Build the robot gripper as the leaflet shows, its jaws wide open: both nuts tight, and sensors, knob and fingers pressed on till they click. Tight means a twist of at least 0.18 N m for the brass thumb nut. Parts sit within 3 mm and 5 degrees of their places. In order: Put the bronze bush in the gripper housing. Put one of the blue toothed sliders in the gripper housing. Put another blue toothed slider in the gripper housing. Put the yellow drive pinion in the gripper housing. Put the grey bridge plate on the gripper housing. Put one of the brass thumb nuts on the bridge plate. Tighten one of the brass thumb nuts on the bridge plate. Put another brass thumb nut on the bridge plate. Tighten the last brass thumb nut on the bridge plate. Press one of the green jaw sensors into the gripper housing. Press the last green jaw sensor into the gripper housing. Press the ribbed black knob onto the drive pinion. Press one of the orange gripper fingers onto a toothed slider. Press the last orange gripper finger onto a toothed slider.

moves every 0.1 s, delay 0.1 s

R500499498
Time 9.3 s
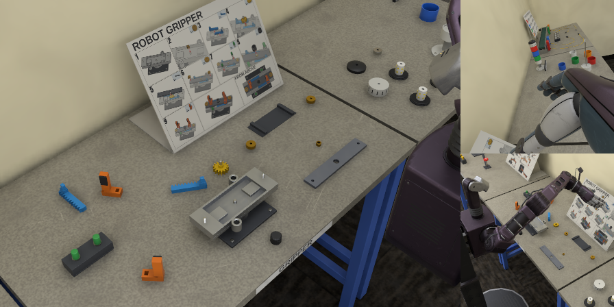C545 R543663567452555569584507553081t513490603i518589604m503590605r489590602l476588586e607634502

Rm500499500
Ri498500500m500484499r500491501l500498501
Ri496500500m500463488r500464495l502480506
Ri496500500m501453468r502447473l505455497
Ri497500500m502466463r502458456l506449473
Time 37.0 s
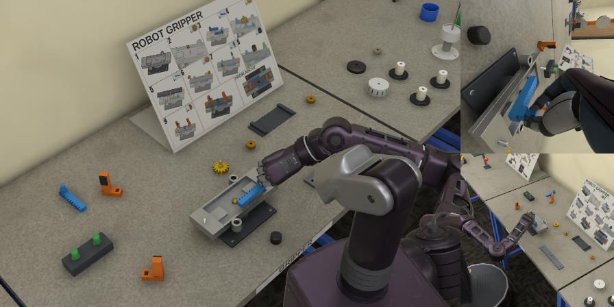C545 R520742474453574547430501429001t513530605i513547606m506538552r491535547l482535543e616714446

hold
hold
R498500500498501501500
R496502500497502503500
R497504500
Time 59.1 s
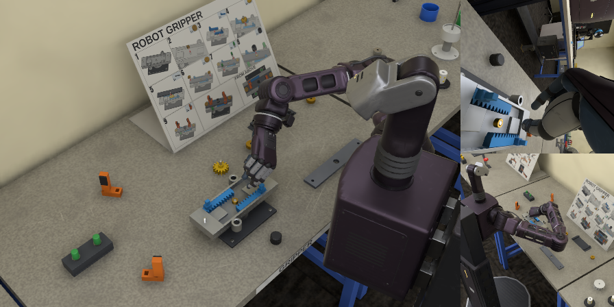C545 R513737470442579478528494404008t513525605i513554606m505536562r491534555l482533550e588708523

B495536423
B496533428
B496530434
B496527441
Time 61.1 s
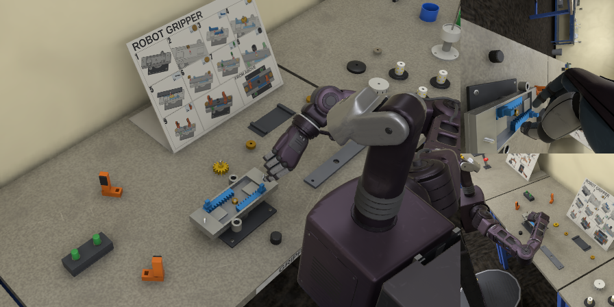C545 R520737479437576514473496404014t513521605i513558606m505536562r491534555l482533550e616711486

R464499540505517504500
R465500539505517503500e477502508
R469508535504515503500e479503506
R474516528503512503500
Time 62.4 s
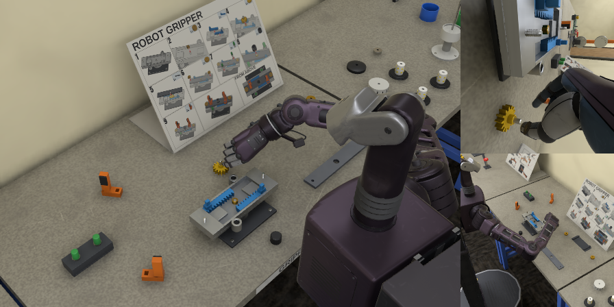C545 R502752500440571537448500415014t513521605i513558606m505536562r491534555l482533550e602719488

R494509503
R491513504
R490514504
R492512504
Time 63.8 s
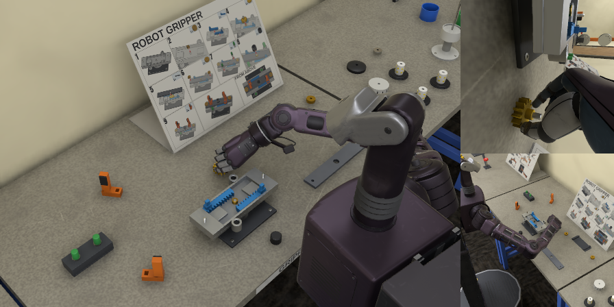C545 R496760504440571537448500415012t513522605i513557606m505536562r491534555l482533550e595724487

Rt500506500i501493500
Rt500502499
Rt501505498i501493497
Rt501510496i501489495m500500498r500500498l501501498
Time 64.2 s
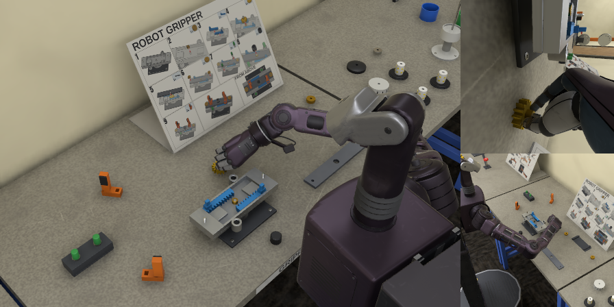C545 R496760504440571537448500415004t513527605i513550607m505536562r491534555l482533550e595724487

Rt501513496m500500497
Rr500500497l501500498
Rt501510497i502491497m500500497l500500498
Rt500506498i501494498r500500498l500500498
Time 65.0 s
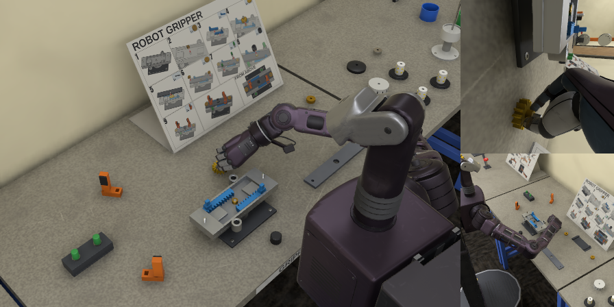C545 R496760504440571537448500415003t513528605i513550606m505537556r492534551l482534545e595724487

R500479499
R499467499
R500457497e503478509
R500449494e503475509
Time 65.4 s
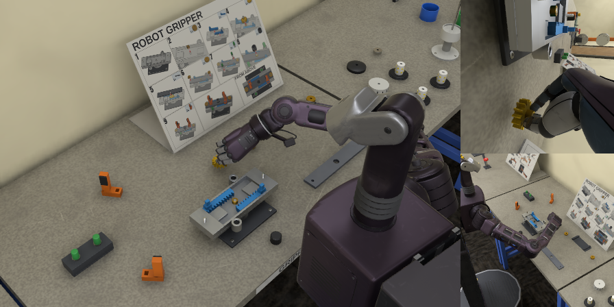C545 R496753504440571537448500415003t513528605i513550606m505537556r492534550l482534545e596721488

R504452483500497500500e506477507
R508465467500494500500e511485503
R511482452500491500500t501506498i501494498m500500501e514492500
R513493445500490500500t501507498i501493498
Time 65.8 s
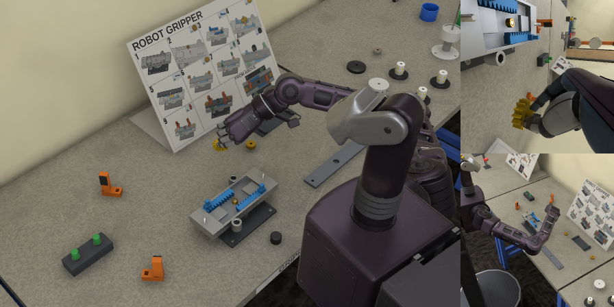C545 R498735496438571534452500412003t513528605i513550606m506537556r492535550l482534545e600712491

R513498443500490500500t501508497i501492497m500500499r500501499
R513501442499490500500t501509497i501491497l500500499
R511509451499491500500t501510497i501490497m500500498r500501498l500500498
R507522466499494500500t501511497i501489496m500500498
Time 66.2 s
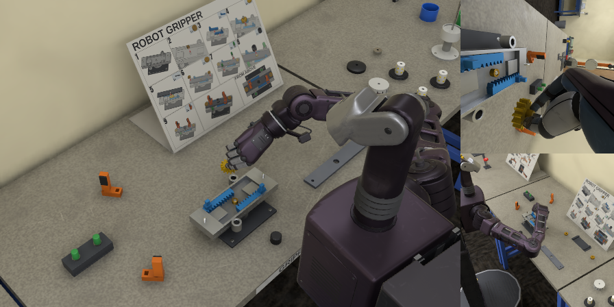C545 R503734474434570526463500407002t513528604i513550606m506537556r492535549l482534545e604713490

R504529482500496500500i502489496r500501498
R501527492500498500500t501507498i501492497m500501498l500501499
R500518497t501505499i501495499m500501500r500499500l501500500
Rm500500502r500499502l501500501
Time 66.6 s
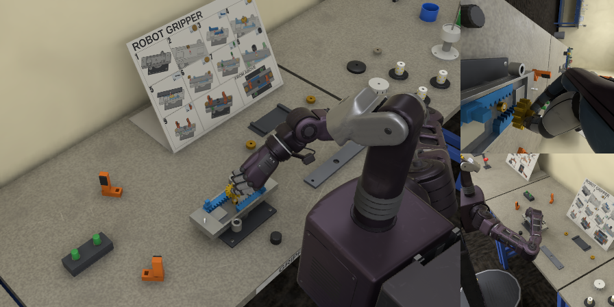C545 R505744468433571523468500405003t513528604i513550605m506537553r492536547l481535543e605717488

R499502499l501499502
Rr500500502
hold
R500500499
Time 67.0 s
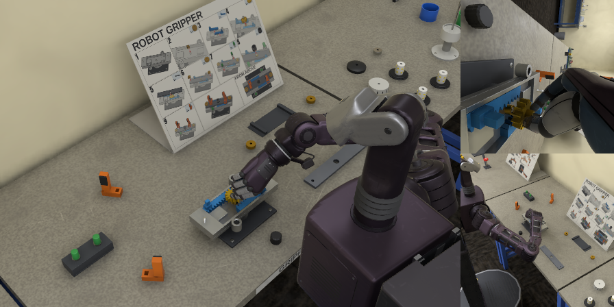C545 R505745468433571523468500405003t514528605i513550606m506537556r492535550l482534545e605718487

R500500499500498500500
R501500500500496501500
R501500500500494501500
R502501500501493501500
R501501499501493501500
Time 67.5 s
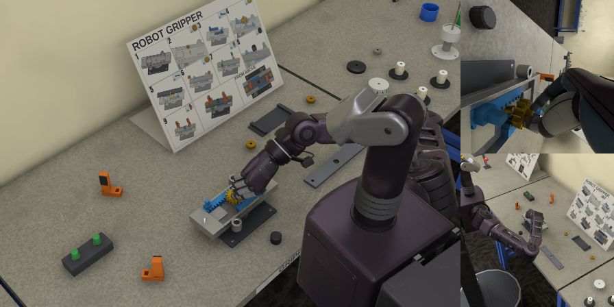C545 R505745468431570519473500404003t514528605i513550606m506537556r492535550l482534545e605718487

R501500499500495501500t500505498m500500501l500500501
R500499499500497501500
hold
hold
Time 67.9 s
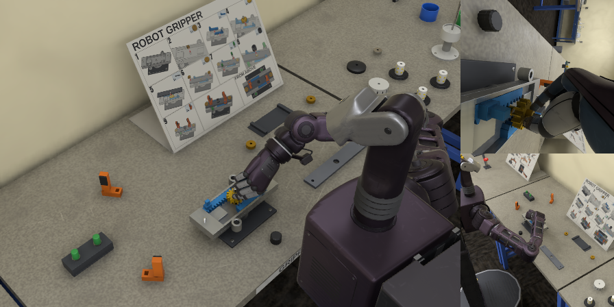C545 R506745468429569515479500402003t514528604i513550606m506537556r492535550l482534546e605718487

hold
R499501499499499500500
R499503499499498501500
R500505499
R500506499500499500500
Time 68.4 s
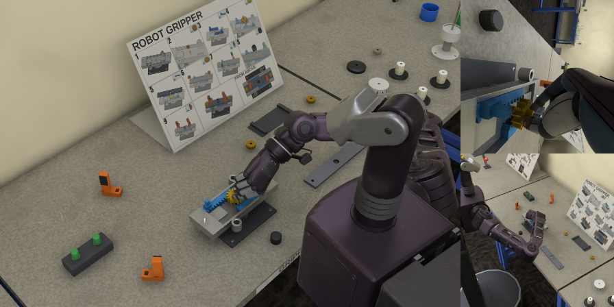C545 R506746468429569513481499402003t513528604i513550606m506537556r492535550l482534546e605719487

hold
hold
hold
R500502499
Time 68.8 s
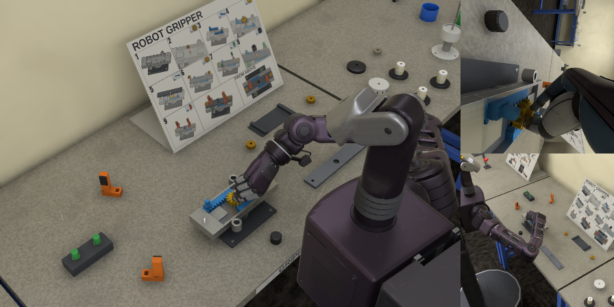C545 R506747468428569513482499402003t513528604i513550606m506537556r492535550l482534546e605720487

R500504499
R499506500
R499505500
R499503499
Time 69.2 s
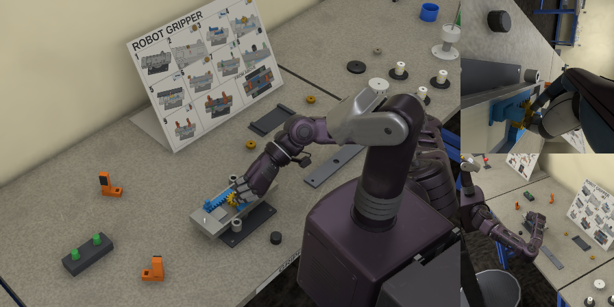C545 R506749468428569513481499402003t513528604i513550606m506537556r492535550l482534546e605720486

hold
hold
R500500499t500504499i501495498
Rt500501500i500498500
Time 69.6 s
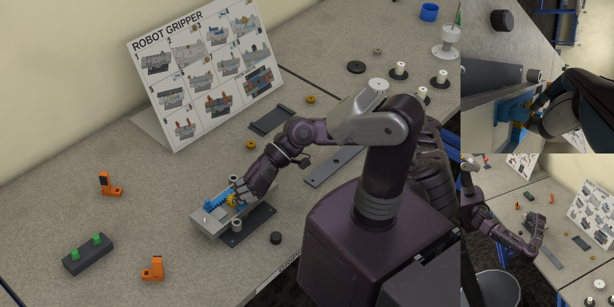C545 R506750468428569513481499402003t513528604i513550606m506537556r492535550l482534546e605721486

Rt500499500i500501500
Rt500497500i500503500
Rt500495500i499505500
Rt500493500i499508499m500500502r500500502l500500501
Ri499505499m500501503
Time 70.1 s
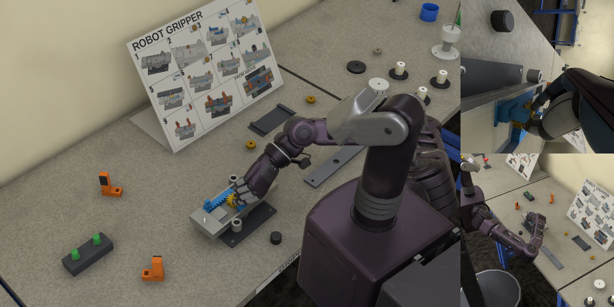C545 R506750468428569513481499402008t513525604i513553606m506537557r492535550l482534546e605721486

Ri500502499l500500502
Rt500501500m500500502r500500502
Ri500499500
R499498499m499500501l500500501
R499493499m499500502r500500501
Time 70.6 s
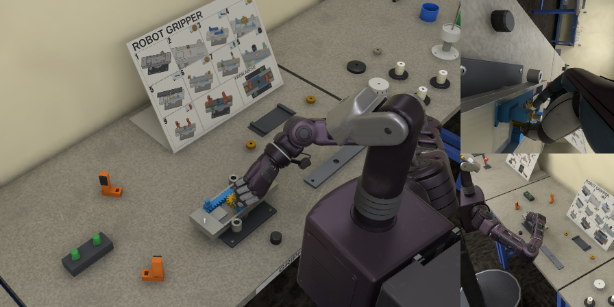C545 R506750468428569513481499402014t513521604i513558605m506537560r492535553l482534548e605721486

R500487499r500499501e501491503
R500480499l500500501e501488505
R500475499m500499501r500499501e500487505
R499476498l501499501
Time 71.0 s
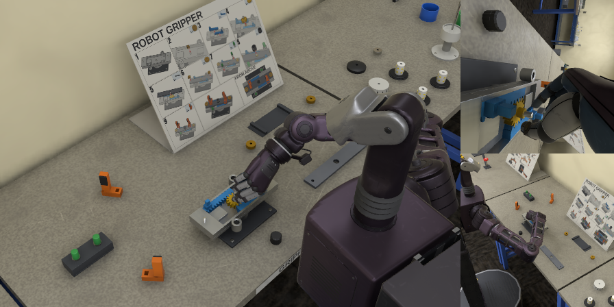C545 R506745468428569513481499402013t513522604i513557605m505537562r492534555l482534549e605718487

R499481499
R499490499
hold
hold
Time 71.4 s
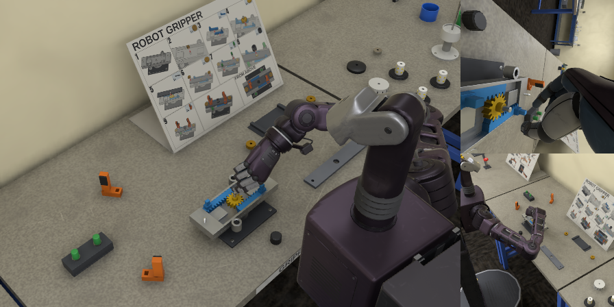C545 R506738468428569513481499402013t513522604i513557605m505536562r492534555l482533550e604715489

hold
Rt500499501i500501501m500500501
Rt499492502i500509502m500501510
Rt499481501i502520501m499511528
Rt500474499i505526499m498537539
Rt500476497i505520498m499549531
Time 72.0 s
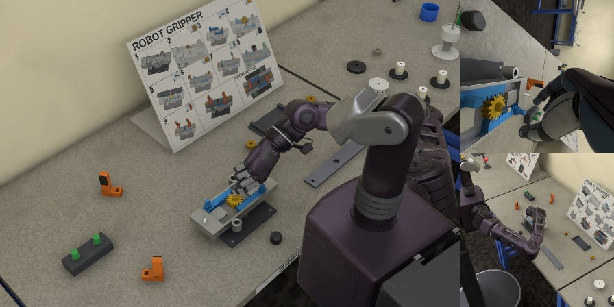C545 R506738468428569513481499402027t512513606i513568607m505537575r492534555l482533550e604715489

Ri505512497m501537513
Rm502522501
hold
Ri501501500
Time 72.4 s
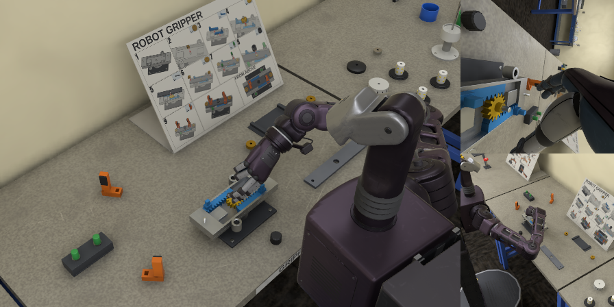C545 R506738468428569513481499402081t512490603i519588604m505585606r492534555l482533550e604715489

B498503498
B494511493
B488523487
B482535480
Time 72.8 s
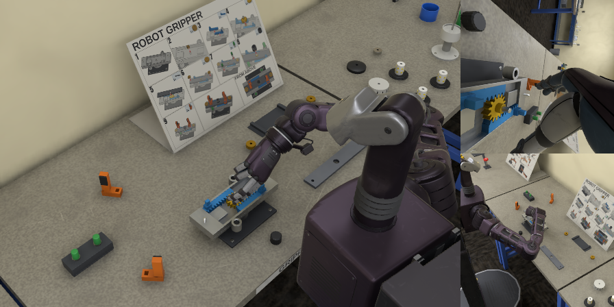C545 R506738467428569513480498402081t512489603i520589604m505590605r492534555l482533550e604715483

R498498495 B476545474
B473552470
B471556467
B470558466
